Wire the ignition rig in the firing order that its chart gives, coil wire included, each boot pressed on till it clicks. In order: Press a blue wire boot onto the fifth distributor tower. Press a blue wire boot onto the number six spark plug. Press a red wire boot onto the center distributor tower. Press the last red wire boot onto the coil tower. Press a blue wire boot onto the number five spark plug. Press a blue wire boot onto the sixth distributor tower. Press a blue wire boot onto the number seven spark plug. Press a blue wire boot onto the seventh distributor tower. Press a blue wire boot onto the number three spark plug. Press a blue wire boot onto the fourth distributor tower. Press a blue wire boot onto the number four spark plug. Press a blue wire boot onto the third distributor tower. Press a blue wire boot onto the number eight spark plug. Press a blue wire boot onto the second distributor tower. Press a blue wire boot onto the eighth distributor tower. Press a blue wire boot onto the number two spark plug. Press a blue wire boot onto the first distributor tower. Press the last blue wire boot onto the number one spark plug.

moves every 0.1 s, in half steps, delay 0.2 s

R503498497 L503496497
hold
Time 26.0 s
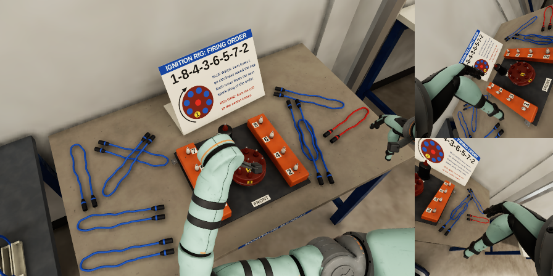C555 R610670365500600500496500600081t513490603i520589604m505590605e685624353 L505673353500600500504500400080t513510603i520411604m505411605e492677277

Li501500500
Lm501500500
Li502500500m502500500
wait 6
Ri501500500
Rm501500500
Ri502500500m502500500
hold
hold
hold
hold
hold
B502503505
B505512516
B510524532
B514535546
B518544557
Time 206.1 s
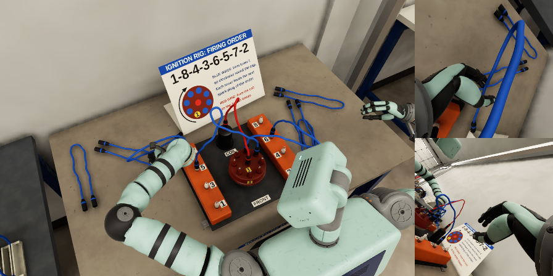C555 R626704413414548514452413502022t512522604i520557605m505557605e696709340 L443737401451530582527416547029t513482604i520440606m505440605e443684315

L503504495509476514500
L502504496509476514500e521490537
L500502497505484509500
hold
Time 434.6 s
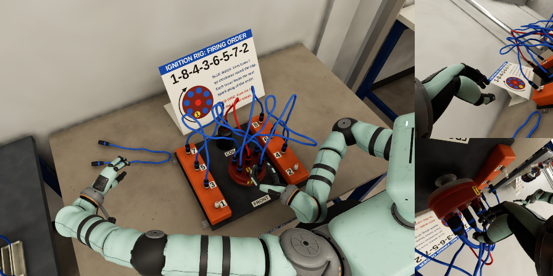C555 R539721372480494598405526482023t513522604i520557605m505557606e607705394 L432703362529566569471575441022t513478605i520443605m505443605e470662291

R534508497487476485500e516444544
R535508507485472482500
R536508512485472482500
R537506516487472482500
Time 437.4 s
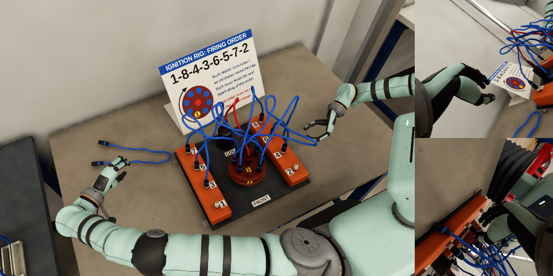C555 R587738421406532493513517402022t513522604i520557605m505557606e672675414 L432703363529566569471575441022t513478605i520443605m505443605e470663291

R494502500
hold
hold
R486502496501496502500
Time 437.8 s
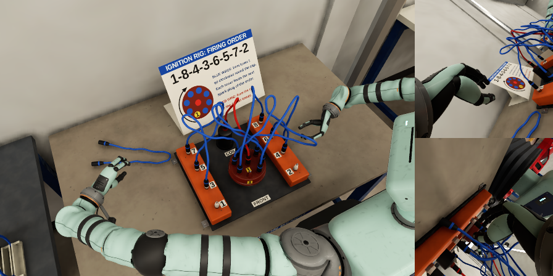C555 R583740422404529494511515402022t513522604i520557605m505557606e671678415 L432703362529566569471575441022t513478605i520443605m505443605e470663291

R466508494502494506500
R455514493504492507500
R452516493505490506500
R455512493504494505500
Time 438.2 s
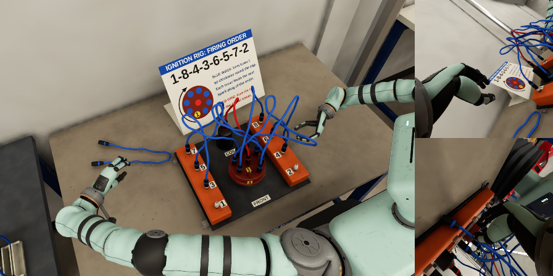C555 R577742421404526490515516402022t513522604i520557605m505557606e665682416 L432703362529566569471575441022t513478605i520443605m505443605e470663291

R464506494
R474504493
R481502495
R490500498
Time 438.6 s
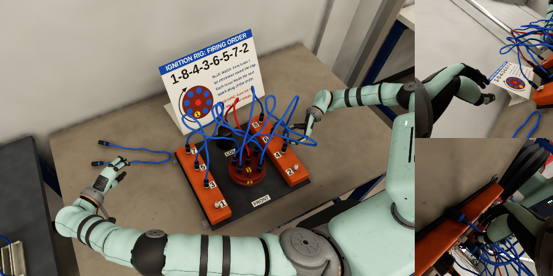C555 R568745419404524487517518403022t513522604i520557605m505557606e657686416 L432703362529566569471575441022t513478605i520443605m505443605e470663291

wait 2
Rt500503500i500498500m500498500
Rt500504499i500499500m500498499
Rt500508498i500498499m500496498
Rt500501500i500501500m500499500
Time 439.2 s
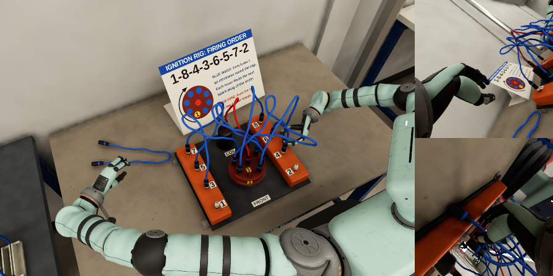C555 R567745420404524488517518403020t513523604i520556605m505556606e656686416 L432703362529566569471575441022t513478605i520443605m505443605e470663291

Rt500503500i500499500m500498500
Rt500498501i500500501m500500501
Rt500502501i500497501m500496501
Rt500503500i500496500m500496500
Rt500504500i500495500m500495500
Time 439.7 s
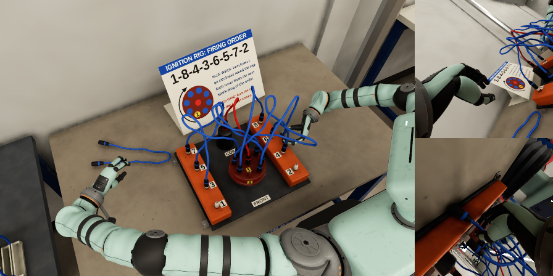C555 R567745420404524488517518403015t513526604i520555605m505553605e656686416 L432703362529566569471575441022t513478605i520443605m505443605e470663291

Rt500505500i500494500m500494500
hold
Rt500504500i500494500m500495500
Rt500505500i500494500m500494500
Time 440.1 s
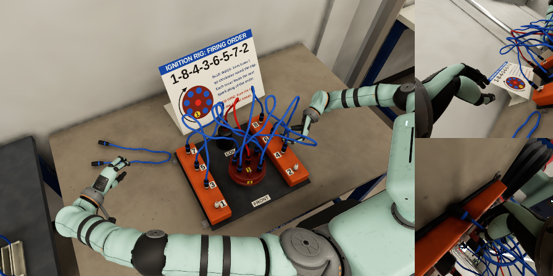C555 R567745420404524488517518403004t513531605i520549606m505546606e656686416 L432703362529566569471575441022t513478605i520443605m505443605e470663291

Ri500494499m500493499
Rt500502499i500492498m500492498
Rt500507498i499495498m500495497
Rt501512496i498494498m499493496
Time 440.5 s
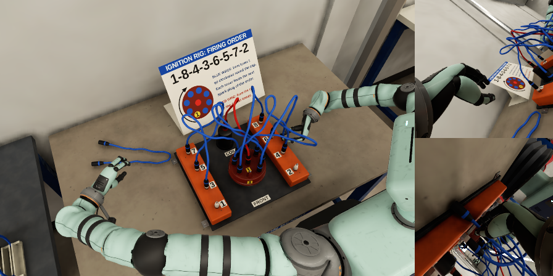C555 R567745420404524488517518403002t513530606i521545606m506544607e656686416 L432703362529566569471575441022t513478605i520443605m505443605e470663291

Rt501517495i497493497m499492495
hold
hold
hold
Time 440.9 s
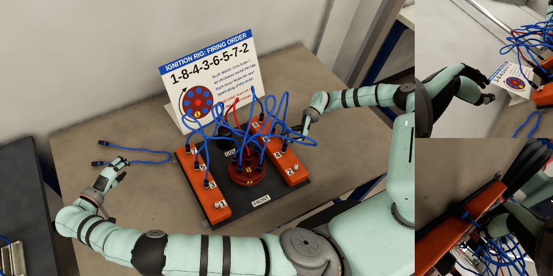C555 R567745419404524488517518403000t513531605i520544606m506544607e656686416 L432703362529566569471575441022t513478605i520443605m505443605e470663291

Rt501515495
Rt502519493i498490496m498490494
Rt502523490i497488495m498488493
R507492499
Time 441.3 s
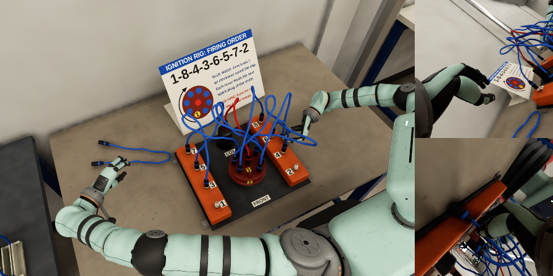C555 R567745419404524488517518403000t513532605i521544606m506544607e656686416 L432703362529566569471575441022t513478605i520443605m505443605e470663291

R518478500
R527460495503498503500
R533446480504492507500e534462500
R536442462503486513500e536462499
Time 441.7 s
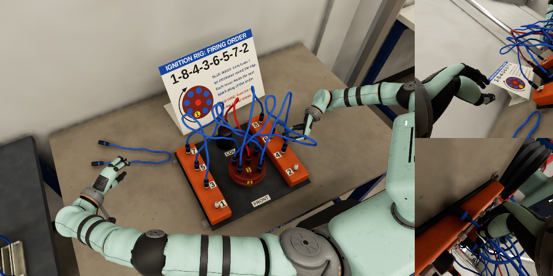C555 R570740419404523488517519403000t513532605i521543606m504543606e660683416 L432703363529566569471575441022t513478605i520443605m505443605e470663291

R537446445499480517500
R534452435491476518500
R519450429486474514500
R504450426482476510500
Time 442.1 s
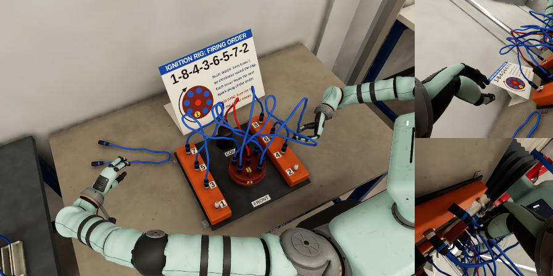C555 R577729408404513475527521406000t513532605i521543606m504543606e668677415 L432703362529566569471575441022t513478605i520443605m505443605e470663291

R493452430481480505500
R490454438484484503500
R489462447486488502500
R491476458488490502500
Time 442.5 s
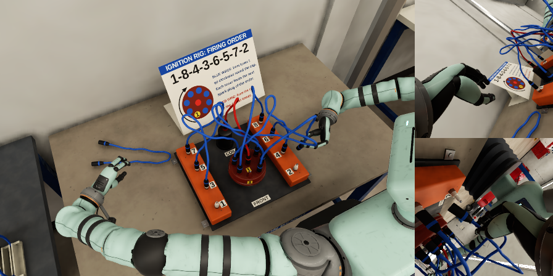C555 R576718393408504460540510409000t512532605i522543606m504543606e668675416 L432703362529566569471575441022t513478605i520443605m505443605e470663291

R495498475
R498512488497496500500
hold
hold
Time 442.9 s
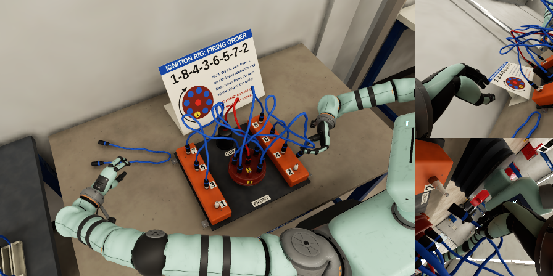C555 R574717387410502455545505411000t512532605i522543606m504543606e665677416 L432703362529566569471575441022t513478605i520443605m505443605e470663291

hold
R502498499498500501500
R500500500487500497500e488508502
R499502498476500494500
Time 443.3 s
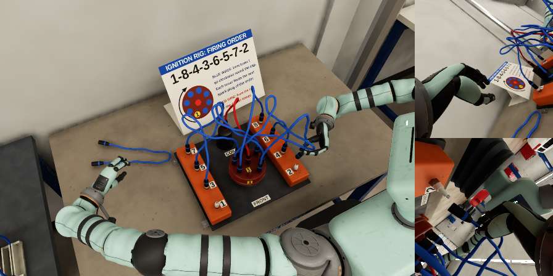C555 R574718387411501455545505411000t512532605i522543606m504543606e665678416 L432703362529566569471575441022t513478605i520443605m505443605e470663291

R497502500471500493500
R497502500471500493500
R499500498483500496500
hold
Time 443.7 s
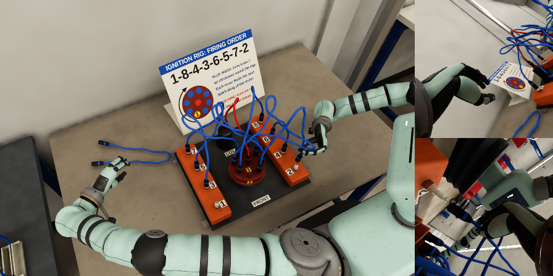C555 R573719387411497455545484412000t512532605i522543606m504543606e662683416 L432703363529566569471575441022t513478605i520443605m505443605e470663291

hold
hold
hold
hold
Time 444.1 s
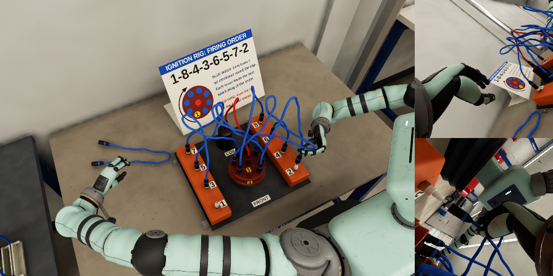C555 R573719387411497455545483412000t512532605i522543606m504543606e662683416 L432703362529566569471575441022t513478605i520443605m505443605e470663291

R504498499t503522491i496490496
R506502498
R505504496
R503506497
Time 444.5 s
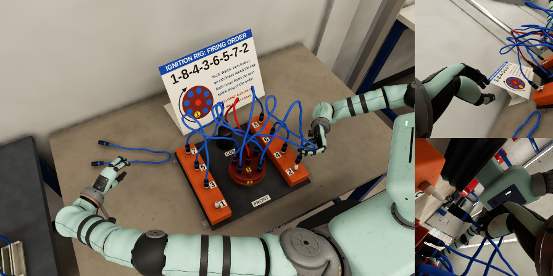C555 R573719387411497455545483412000t512532605i522543606m504543606e662683416 L432703362529566569471575441022t513478605i520443605m505443605e470663291

R503508497
R503508497
R504508499
R504508502
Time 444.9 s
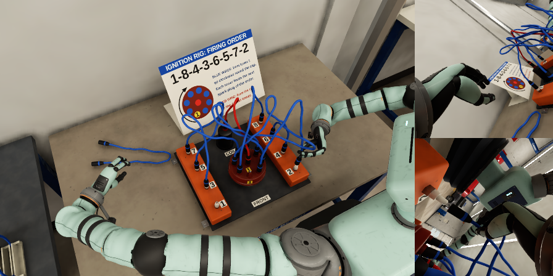C555 R573721386411497455545483412000t512532605i522543606m504543606e662685416 L432703362529566569471575441022t513478605i520443605m505443605e470663291

R504508502497500500500
R504508502
R506508500497502500500
R506508500t502521492
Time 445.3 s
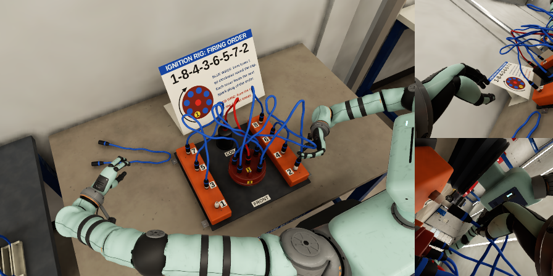C555 R573724387411497455545481413000t512532605i522543606m504543606e661687415 L432703362529566569471575441022t513478605i520443605m505443605e470663291

R504510502499500498500
R503510500
R502510499
R503512500
